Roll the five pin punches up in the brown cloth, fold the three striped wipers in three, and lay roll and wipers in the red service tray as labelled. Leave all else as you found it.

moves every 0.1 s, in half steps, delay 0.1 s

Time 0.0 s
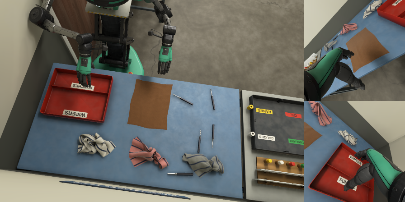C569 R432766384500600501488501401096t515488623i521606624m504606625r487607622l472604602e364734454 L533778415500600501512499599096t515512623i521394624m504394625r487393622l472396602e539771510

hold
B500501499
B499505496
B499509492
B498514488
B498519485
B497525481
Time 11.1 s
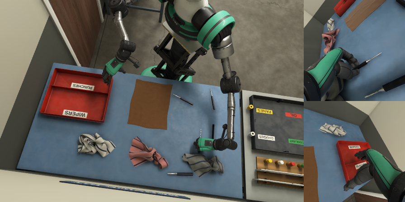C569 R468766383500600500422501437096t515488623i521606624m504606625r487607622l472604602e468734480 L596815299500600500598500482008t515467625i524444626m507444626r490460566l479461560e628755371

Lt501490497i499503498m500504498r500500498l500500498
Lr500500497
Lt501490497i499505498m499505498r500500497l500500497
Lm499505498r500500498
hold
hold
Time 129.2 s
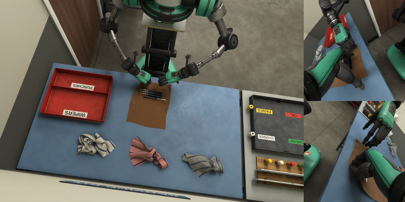C569 R510812401503600499597497474000t516546622i523555626m504553624r487549622l472551609e449773479 L548800397498600500600502497096t514511623i521396625m504395625r487395622l472397603e636758447

L488514498500498500500t501491501i500511500m500512500r500511500l500506503
L490516499t500498502i500502501m500500501r500506500
L492516499t500489501i500505501m500501500r500504500l501504502
L494516500t500504498i500504499m500505500r500502500l500499500
L496516499t500498498i500507499m500511500r500508500l500503501
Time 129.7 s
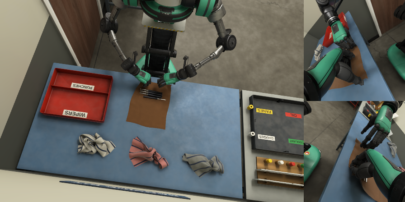C569 R510812401503600499597497474000t516546622i523555626m504553624r487549622l472551609e449773479 L545805397498600500600502498077t515497626i521406627m504404625r487406622l472404606e633760447

L500518500499498502500t500497498i500506499m500512500r500511500l500508503
L500518500t500491500i500509500m499505500r500510500l500508503
L500518500t500490500i500504500m499505500r500505500l501509501
L500516500t500496500i500504500m500504500r500503500
L500518500t500498500i500503500
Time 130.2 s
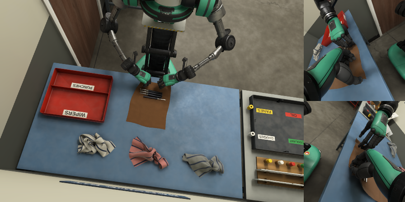C569 R510812402503600499597497474000t516546622i523555626m504553624r487549622l472551609e449773479 L545809397497600500600503499060t515491625i521417626m504416625r488418622l472413610e633761448

L500518500t500498500i500502500m500501500
L500516500t500489499i500505499m500503499l500501500
L500512500t500501500i501500500m500501500
L500508500t500501500i501500500
Li500499500m500499500
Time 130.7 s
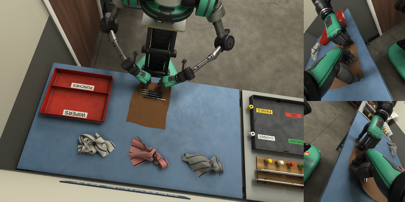C569 R510812401503600499597497474000t516546622i523555626m504553624r487549622l472551609e449773479 L545813397497600500600503499050t515485624i521420625m504421625r488419622l473417609e632762449

hold
hold
L499502502
L499510502501500498500
L499514502
L498510499
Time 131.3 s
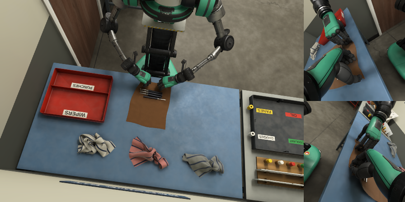C569 R510812402503600499597497474000t516546622i523555626m504553624r487549622l472551609e449773479 L545815397498600500600502499052t515487624i521420625m504420625r488419622l473417609e632763449

L500510500
L502508501
L502506501
Lt500498500
hold
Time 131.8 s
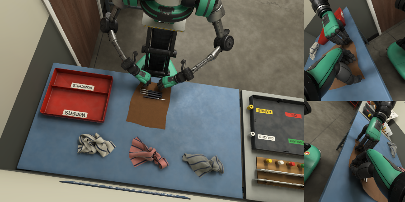C569 R510812402503600499597497474000t516546622i523555626m504553624r487549622l472551609e449773479 L545815397498600500600502499053t515488624i521420625m504420625r488419622l473417609e631763449

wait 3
L500504500t500496500i500501500m500501500r500505500l500504500
Lt501487499i500506500m500503500r500506500l500506500
L498506499t502477496i500511499m500506499
L496506499t503468492i500517497m500509498r500504500l500504500
L496504501t502475492i500515497m500510498r500506500l500505500
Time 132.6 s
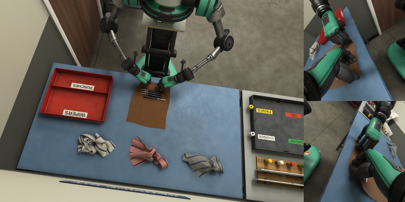C569 R510812402503600499597497474000t516546622i523555626m504553624r487549622l472551609e449773479 L544815397498600500600502499030t516471622i521428625m504425624r488425622l473423609e631763449

Lt500490497m500508499r500507500l500507500
L498502499t499503502i500503500m500505500r500508500l500508500
L498504499t499508505i500501501m500502501r500506500l500506500
L497504501t499508504i500500501r500503500
L498506499t499510503i500496501m500498501r500499500l500499500
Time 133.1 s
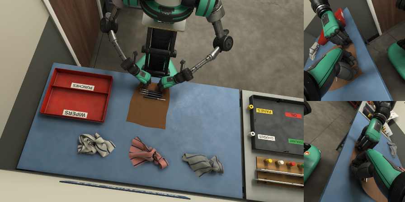C569 R510812402503600499597497474000t516546622i523555626m504553624r487549622l472551609e449773479 L543816397497600500600503499010t516461621i521438623m504434624r488435622l473433609e631763449

L498506499t499510503i500495502m500499502r500497500l500497500
Lt499510503i500494502
L497506501t499506502m500498501r500502500l500502500
Lt500497500i500501500m500501500r500505500l500505500
L497506501t501487497i500507499m500503499
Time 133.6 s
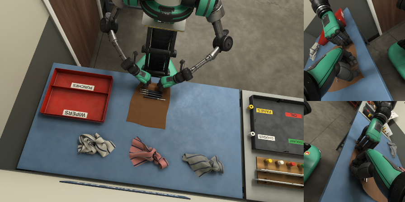C569 R510812402503600499597497474000t516546622i523555626m504553624r487549622l472551609e449772479 L543815397498600500600502499019t515468623i521435625m504433625r488434622l472432609e630763448

Lt503477492i500512497m500506498
L497506501t503476490i500513496m500507498r500502500l500502500
L497504501i499511496m500506498r500503500l500503500
L497504501t502485493i499512496m500505499l500503500
L496504501t502484493r500503500
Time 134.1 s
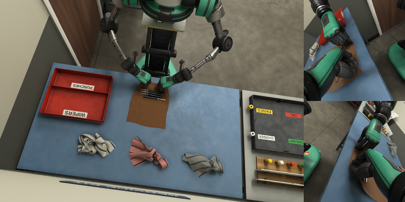C569 R510812402503600499597497474000t516546622i523555626m504553624r487549622l472551609e449773479 L542815397498600500600502499000t516454620i521440624m504441623r488439622l472438609e630764448

Lt503484492i500513496m500504499l500502500
L496506501t503483492i500514495m500504499r500502500l500502500
L496506501i499515495m500504499r500502500l500502500
Lm501504498
L497506501t503482491m501505498l500501500
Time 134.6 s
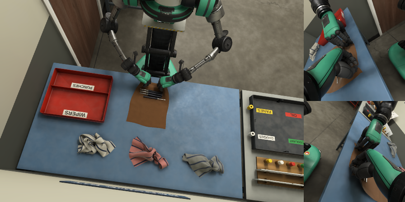C569 R510812402503600499597497474000t516546622i523555626m504553624r487549622l472551609e449773479 L541815397497600500600503499000t516454620i521440624m504442624r488443622l472441609e629764448

Lr500501500l500501500
hold
L499504502i500515494
hold
L499506502r500501499
Ll500501500
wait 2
R499498497 L500502500
R499496497 L500498500501502498500
R499492496501498503500 L499490497
